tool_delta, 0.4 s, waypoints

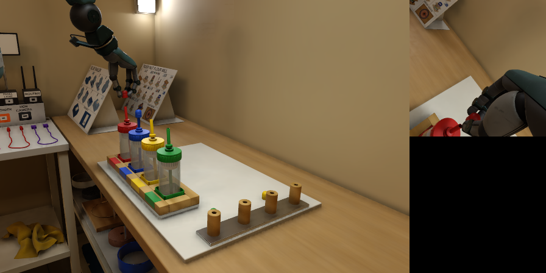R -239 162 951, 0 100 0, 66 0 75, 9, tips 17 34 124, 21 57 126, 4 57 125. Base. Camera 418, 1 30 96, 100 -2 0

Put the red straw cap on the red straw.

R500501516501509512491t500516495i499489496m501494498 B500500500
